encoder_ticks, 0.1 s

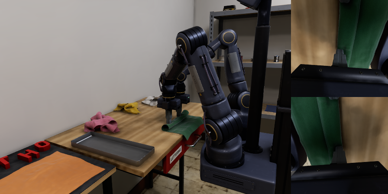R joints -41 22 -16 115 -15 53 -54, 363 -81 825, 1 1 -100, 100 0 1, 0. L joints -33 25 -1 111 -20 56 -45, 363 48 826, 0 0 -100, -100 1 0, 0. Torso joints 358. Base. Camera -106 1013 1219, 52 -82 -24, -85 -53 -3
1578,2300,1865,3351,1880,2657,1431,0,1668,2333,2034,3316,1824,2684,1533,0,358,0,0,2048

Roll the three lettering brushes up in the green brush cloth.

1574,2299,1866,3358,1879,2657,1436,3,1665,2332,2035,3325,1823,2681,1538,2,358,0,0,2048
